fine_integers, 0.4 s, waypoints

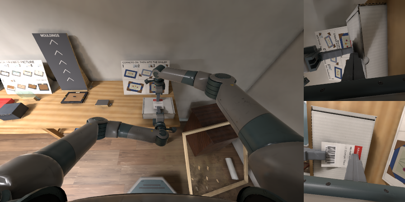R 710 -48 82, 0 0 -100, 100 1 0, 0. L 617 -49 85, 97 1 -26, -26 0 -97, 0. Base. Head 0 48. Camera 136 0 712, 67 0 -75, 0 -100 0
71033,-4818,8161,22059,22357,-88,0,61742,-4909,8473,-14072,13943,-10676,18,0,0,0,8,8387

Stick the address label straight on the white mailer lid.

70929,-4822,7868,22064,22355,-57,32,61718,-4851,8787,-14124,13875,-10613,1518,-8,1,-1,3,8384
